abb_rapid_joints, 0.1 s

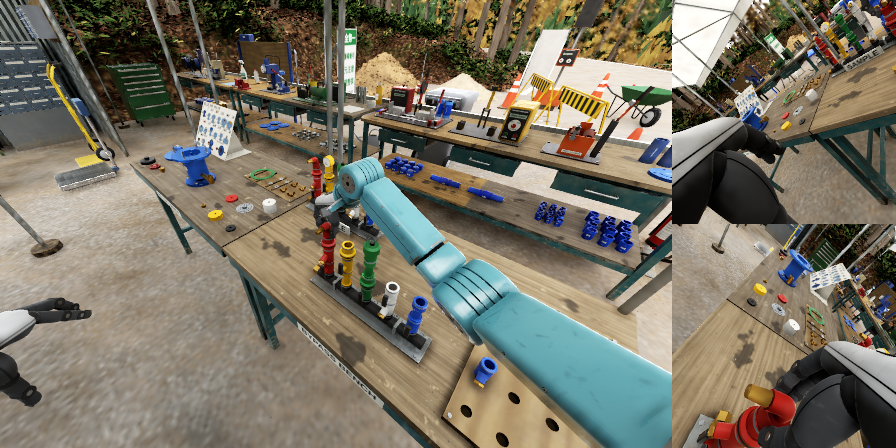R joints 63 3 -33 63 29 -75 5, 646 -62 201, 0 1 -100, 91 42 0, 25, tips 15 26 124, 24 66 125, 7 67 125. L joints 102 110 -110 139 46 -38 41, 373 389 229, 26 -2 -97, -96 10 -26, 96, tips 15 12 123, 21 -106 124, 4 -106 125. Torso joints 367. Base. Head -8 38. Camera 134 -12 620, 78 -11 -61, -14 -99 0
T_ROB_R: MoveAbsJ [63.1,3.3,-33.5,63.0,29.4,-75.4,5.0], vmax, fine, tool0;
T_ROB_R: g_MoveTo 25.4;
T_ROB_R: Set_thumb [14.7,26.0,124.5];
T_ROB_R: Set_index [24.2,66.0,125.5];
T_ROB_R: Set_middle [6.8,66.7,125.4];
T_ROB_L: MoveAbsJ [101.7,110.5,-110.4,139.3,46.1,-37.9,41.3], vmax, fine, tool0;
T_ROB_L: g_MoveTo 96.0;
T_ROB_L: Set_thumb [15.2,12.0,123.1];
T_ROB_L: Set_index [21.2,-105.7,124.2];
T_ROB_L: Set_middle [4.1,-106.2,125.3];
Set_torso [367.3];
Set_base [0.0,0.0,0.0];
Set_head [-8.0,37.9];

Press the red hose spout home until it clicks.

T_ROB_R: MoveAbsJ [63.3,3.3,-33.4,62.9,29.5,-75.6,5.0], vmax, fine, tool0;
T_ROB_R: g_MoveTo 27.5;
T_ROB_R: Set_thumb [14.7,25.0,124.5];
T_ROB_R: Set_index [24.2,68.0,125.5];
T_ROB_R: Set_middle [6.8,68.7,125.4];
T_ROB_L: MoveAbsJ [101.7,110.5,-110.4,139.2,46.0,-37.9,41.3], vmax, fine, tool0;
Set_base [0.0,0.1,0.0];
Set_head [-7.9,37.8];
